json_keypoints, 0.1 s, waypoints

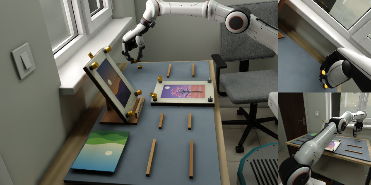R 840 -293 97, -1 -1 -100, 100 1 -1, 14, tips 21 47 176, 34 82 178, 8 83 178, -14 58 81, -31 59 73. Base. Camera 647 1109 632, 12 -88 -47, -99 -8 -10
{"arm": {"points": [841.7, -292.6, 217.1, 823.6, -293.5, 97.2, 857.2, -293.3, 96.9], "thumb": [21.4, 47.4, 176.3], "index": [34.1, 81.8, 177.8], "middle": [8.4, 82.8, 177.7], "ring": [-14.3, 58.3, 80.6], "little": [-30.8, 58.5, 73.2]}, "base": [0.0, 0.0, 0.000]}

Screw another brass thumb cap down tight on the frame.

{"arm": {"points": [799.8, -247.4, 239.9, 788.6, -250.5, 120.1, 808.0, -245.7, 119.8], "thumb": [22.4, 61.4, 172.3], "index": [31.9, 74.8, 174.8], "middle": [8.4, 76.3, 175.2], "ring": [-14.2, 61.6, 79.0], "little": [-30.1, 58.5, 72.9]}, "base": [-0.2, 0.4, 0.000]}
